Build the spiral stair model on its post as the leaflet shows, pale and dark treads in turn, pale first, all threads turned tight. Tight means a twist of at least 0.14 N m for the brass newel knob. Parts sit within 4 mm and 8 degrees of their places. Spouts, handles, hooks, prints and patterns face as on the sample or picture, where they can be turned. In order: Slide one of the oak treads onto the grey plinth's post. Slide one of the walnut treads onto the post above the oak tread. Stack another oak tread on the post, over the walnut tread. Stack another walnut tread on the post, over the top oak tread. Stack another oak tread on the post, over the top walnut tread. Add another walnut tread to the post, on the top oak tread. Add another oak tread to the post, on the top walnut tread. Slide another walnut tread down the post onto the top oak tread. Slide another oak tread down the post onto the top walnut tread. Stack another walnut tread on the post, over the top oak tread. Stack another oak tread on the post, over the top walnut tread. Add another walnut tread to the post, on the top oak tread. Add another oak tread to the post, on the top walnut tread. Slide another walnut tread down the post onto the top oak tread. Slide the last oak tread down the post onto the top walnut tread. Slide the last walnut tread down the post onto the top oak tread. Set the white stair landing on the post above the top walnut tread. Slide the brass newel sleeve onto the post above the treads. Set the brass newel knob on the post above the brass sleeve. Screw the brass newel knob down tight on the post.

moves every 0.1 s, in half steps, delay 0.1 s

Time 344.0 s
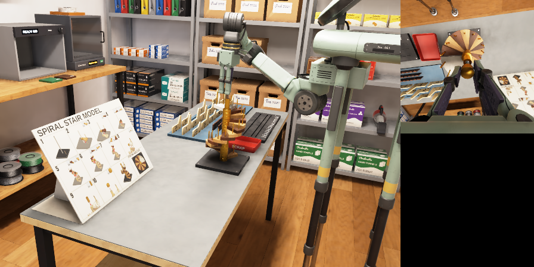C519 R528571579499600499451499413026e556544658

R500516498
R500510500
R500506500
hold
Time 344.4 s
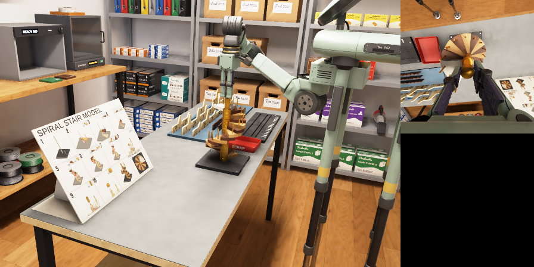C519 R528573578500600500451500413026e556545658

hold
R500502500500526500500
R500502500500554500500
R500502500500578500500e516480503
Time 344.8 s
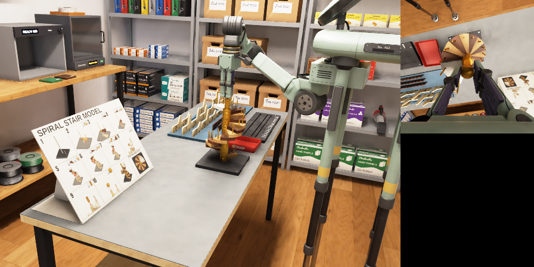C519 R528573578500600500435500424026e558542658

R500502500500594500500e512484500
R500502500500602500500e504494499
R500502500500604500500e498502500
R500502500500604498500e498502500
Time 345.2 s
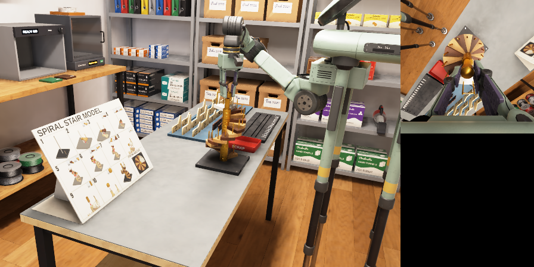C519 R528573578500600500401500487026e559541659

R500502500500604498500e498502500
R500502500500604500500e496506499
R500502500500602500500e502498500
R500502500500602498500e504494499
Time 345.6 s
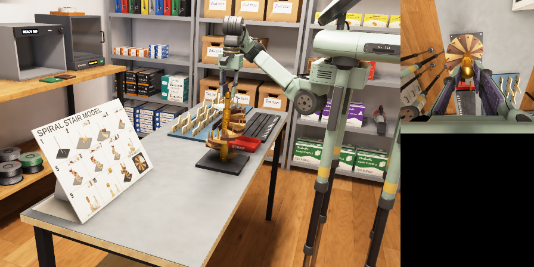C519 R528573578500600500420500560026e559541659

R500502500500604498500e498502500
R500502500500606500500e494506499
R500502500500604500500e502498500
R500502500500604500500e502498500
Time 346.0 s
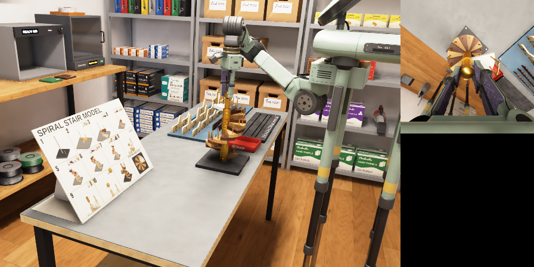C519 R528573578500600500485500599026e559540658

R500502502500604500500e498504502
R500502502500602500500e498502502
R500502502500604500500e500502502
R500502500498602500500e496508501
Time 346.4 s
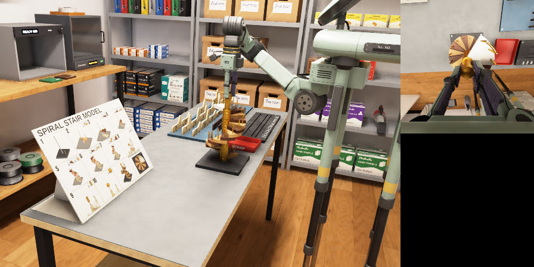C519 R528573578500600500559500581026e559540658

R500502500498598500500e504498501
R500502502500586500500e502500502
R500502502500568500510e502498502
R500502502500538500500
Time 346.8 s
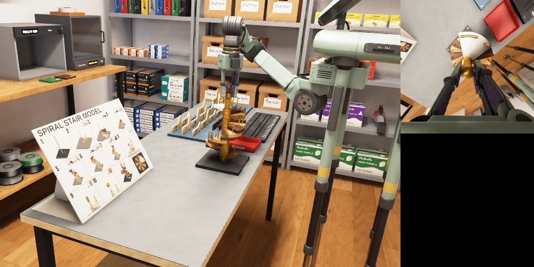C519 R528573578500600500595500530026e559540658

R500502502500514500500
hold
R500500500500496500500
R500500500500472500500
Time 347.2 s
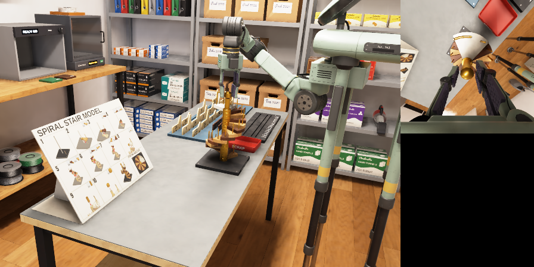C519 R528574578500600500597500525036e559540659

R500500498500446500500
R500500498500420500500e469542494
R500500500500402500500
R498500500500394500500e479530494
